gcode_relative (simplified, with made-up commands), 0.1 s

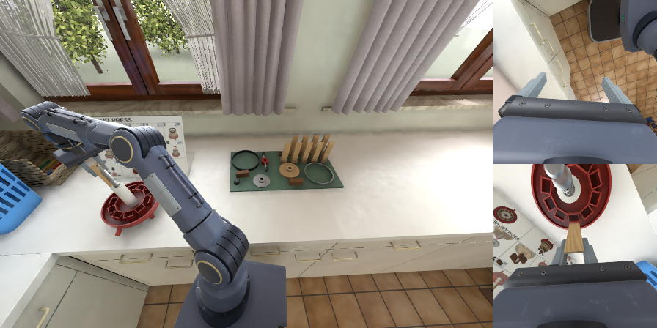R 592 -412 199, 0 0 -100, 44 90 0, 27. L 450 162 385, -1 0 -100, -97 26 1, 110. Base. Head -82 46. Camera -14 -80 664, 9 -69 -72, -99 -14 0

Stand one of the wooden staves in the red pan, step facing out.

T1 G91 G1 X-5.4 Y2.3 Z-4.7 A0.1 B0.1 C0.1 S0.0
T2 G91 G1 X-0.5 Y0.0 Z0.2
